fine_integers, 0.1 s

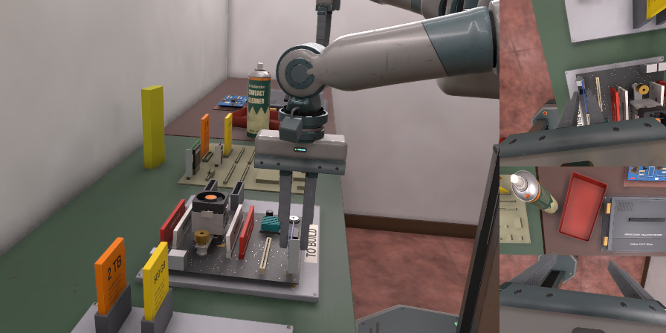R 474 -296 271, 0 0 -100, 0 -100 0, 128. L 369 683 65, 0 1 -100, 99 13 0, 19. Base. Camera 266 1342 411, 25 -91 -33, -96 -27 3
47423,-29573,27086,31409,-6,-32,12800,36944,68296,6500,-20698,-23567,-84,1924,0,0,0

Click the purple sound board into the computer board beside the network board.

47446,-29569,27058,31419,-5,-48,12800,37067,68330,6439,-20692,-23557,58,1924,-1,-1,-2
